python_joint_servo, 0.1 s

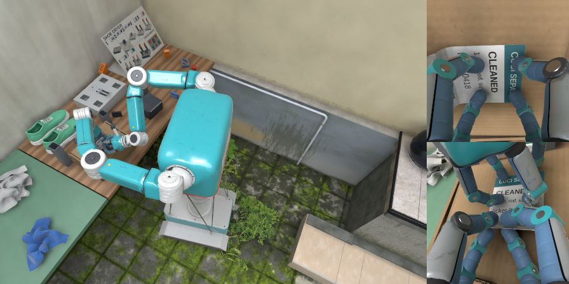R joints 99 14 -102 106 29 -89 -76, 479 41 137, 88 8 -47, -41 -37 -83, 10, tips 0 -9 123, 13 0 118, 0 15 125, -14 0 121. L joints 90 17 -76 58 -91 84 83, 545 17 116, 3 -1 -100, 90 43 2, 43, tips 0 29 123, 28 0 123, 0 -27 123, -28 0 123. Torso joints 408. Base. Camera -160 667 1314, 8 -55 -83, -98 -21 5
right.servo_j([1.729, 0.240, -1.781, 1.856, 0.507, -1.551, -1.318])
right.gripper.move(0.010)
right.move_thumb(0.000, -0.009, 0.123)
right.move_index(0.013, 0.000, 0.118)
right.move_middle(0.000, 0.015, 0.125)
right.move_ring(-0.014, 0.000, 0.121)
left.servo_j([1.568, 0.297, -1.329, 1.004, -1.592, 1.473, 1.448])
left.gripper.move(0.043)
left.move_thumb(0.000, 0.029, 0.123)
left.move_index(0.028, 0.000, 0.123)
left.move_middle(0.000, -0.027, 0.123)
left.move_ring(-0.028, 0.000, 0.123)
torso.move(0.408)
base.move(0.000, 0.000, 0.000)

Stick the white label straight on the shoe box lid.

right.servo_j([1.732, 0.243, -1.778, 1.862, 0.511, -1.555, -1.319])
right.gripper.move(0.031)
right.move_thumb(0.000, -0.023, 0.123)
right.move_index(0.027, 0.000, 0.122)
right.move_middle(0.000, 0.024, 0.122)
right.move_ring(-0.029, 0.000, 0.123)
left.servo_j([1.558, 0.292, -1.338, 0.999, -1.599, 1.464, 1.446])
left.gripper.move(0.047)
left.move_index(0.031, 0.000, 0.124)
left.move_middle(0.000, -0.031, 0.125)
left.move_ring(-0.029, 0.000, 0.123)
